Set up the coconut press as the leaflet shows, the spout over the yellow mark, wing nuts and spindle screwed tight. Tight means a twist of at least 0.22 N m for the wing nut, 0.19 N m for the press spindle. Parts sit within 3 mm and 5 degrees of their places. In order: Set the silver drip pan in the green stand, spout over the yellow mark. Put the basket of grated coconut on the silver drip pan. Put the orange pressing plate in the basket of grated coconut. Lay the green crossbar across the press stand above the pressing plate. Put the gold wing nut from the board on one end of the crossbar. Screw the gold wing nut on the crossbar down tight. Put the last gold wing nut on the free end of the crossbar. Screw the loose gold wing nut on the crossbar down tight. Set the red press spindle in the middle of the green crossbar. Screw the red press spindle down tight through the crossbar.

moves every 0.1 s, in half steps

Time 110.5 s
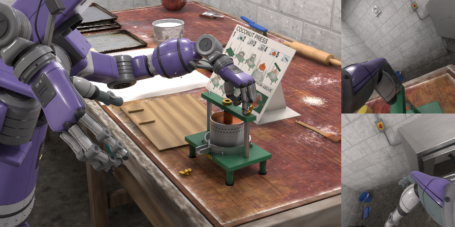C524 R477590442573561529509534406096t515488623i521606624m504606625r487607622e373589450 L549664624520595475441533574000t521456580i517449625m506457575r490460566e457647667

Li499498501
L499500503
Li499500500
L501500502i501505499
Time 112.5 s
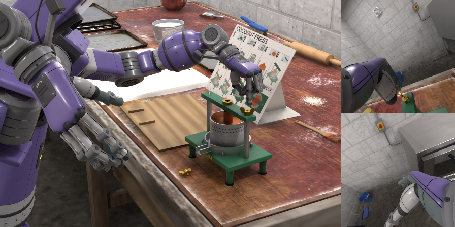C524 R477590442573561529509534406096t515488623i521606624m504606625r487607622e373589450 L553656623520595475441532574000t521456580i518454624m506457575r490460566e463644665

hold
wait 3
Lt500500502i499496501
Lt499502517i497482504
Lt497518538i497462504
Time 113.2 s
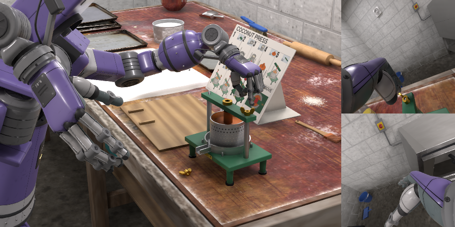C524 R477590442573561529509534406096t515488623i521606624m504606625r487607622e373589450 L553656623520595475441533574000t520456591i516443627m506457575r490460566e463644665

Lt495546540i498453500
Lt496550524i500458495
Lt498537505
Lt499520497i500486496
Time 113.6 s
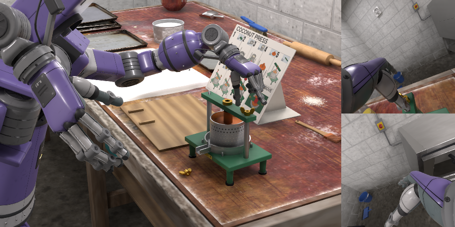C524 R477590442573561529509534406096t515488623i521606624m504606625r487607622e373589450 L553656623520595475441533574065t516508624i515400625m506457575r490460566e463644665

L500500500
Lt500503499
hold
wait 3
L500500500501496502500t500491502i500503501
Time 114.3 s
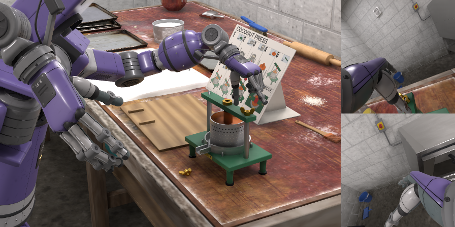C524 R477590442573561529509534406096t515488623i521606624m504606625r487607622e373589450 L553656623520595475441533574071t515513623i515397625m506457575r490460566e463644665

L500500500501490502500t500486502i500509501
L498500501500480504500t500484501i500511500
L499500503500470506500t500488500
L499500503501464508500t499490500i500504498
